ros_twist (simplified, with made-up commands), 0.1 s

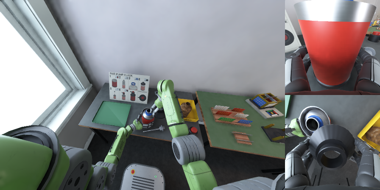R 513 -56 230, 0 -1 -100, 56 -83 1, 107, tips 20 -63 148, 18 60 147, -18 61 147, -18 -63 147. L 526 30 57, 71 -69 -13, -70 -71 0, 103, tips 18 60 148, 18 -59 147, -18 -58 147, -18 60 147. Base. Camera 110 13 855, 65 11 -75, 16 -99 0

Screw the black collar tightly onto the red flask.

right_twist: {linear: {x: 0.032, y: 0.206, z: -0.029}, angular: {x: -0.04, y: 0.01, z: 0.82}}
right_gripper: {position: 0.093}
right_thumb: {thumb_x: 0.000, thumb_y: 0.000, thumb_z: 0.000}
right_index: {index_x: 0.000, index_y: 0.000, index_z: 0.000}
right_middle: {middle_x: 0.000, middle_y: 0.000, middle_z: 0.000}
right_ring: {ring_x: 0.000, ring_y: 0.000, ring_z: 0.000}
left_twist: {linear: {x: 0.000, y: 0.000, z: 0.000}, angular: {x: 0.00, y: 0.00, z: 0.00}}
left_gripper: {position: 0.088}
left_thumb: {thumb_x: 0.000, thumb_y: 0.000, thumb_z: 0.000}
left_index: {index_x: 0.000, index_y: 0.000, index_z: 0.000}
left_middle: {middle_x: 0.000, middle_y: 0.000, middle_z: 0.000}
left_ring: {ring_x: 0.000, ring_y: 0.000, ring_z: 0.000}
cmd_vel: {linear: {x: 0.000, y: 0.000}, angular: {z: 0.00}}
